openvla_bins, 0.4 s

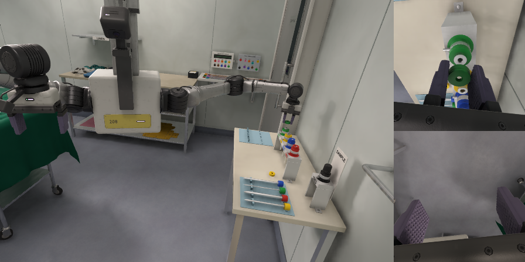R -413 -10 604, -7 90 43, -98 2 -20, 94. L 508 -57 1257, -7 90 42, 91 23 -34, 29. Base. Camera 1464, 7 -90 -43

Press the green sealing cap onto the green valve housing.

128 128 128 128 128 128 255 129 129 129 128 128 128 0 128 128 128
